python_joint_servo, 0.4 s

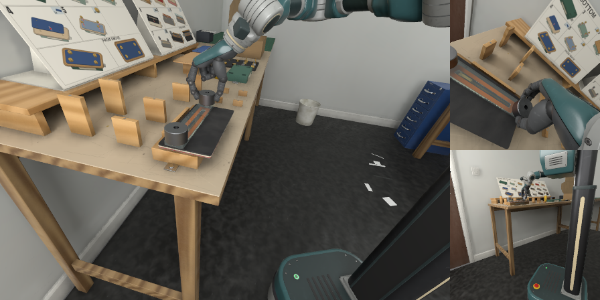R joints 52 82 -62 126 44 -73 74, 463 -334 874, -1 -2 -100, 91 -42 0, 36, tips 15 21 124, 24 72 125, 6 73 125, -10 42 56, -22 41 51. Torso joints 631. Base. Camera 533 197 1075, -20 -80 -57, -98 19 8
arm.servo_j([0.908, 1.439, -1.085, 2.199, 0.771, -1.280, 1.291])
arm.gripper.move(0.036)
arm.move_thumb(0.015, 0.021, 0.124)
arm.move_index(0.024, 0.072, 0.125)
arm.move_middle(0.006, 0.073, 0.125)
arm.move_ring(-0.010, 0.042, 0.056)
arm.move_little(-0.022, 0.041, 0.051)
torso.move(0.631)
base.move(0.000, 0.000, 0.000)

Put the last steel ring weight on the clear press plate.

arm.servo_j([0.912, 1.439, -1.079, 2.201, 0.778, -1.287, 1.287])
arm.gripper.move(0.038)
arm.move_thumb(0.015, 0.020, 0.124)
arm.move_index(0.024, 0.073, 0.125)
arm.move_middle(0.006, 0.074, 0.125)
arm.move_ring(-0.010, 0.041, 0.056)
arm.move_little(-0.021, 0.041, 0.051)
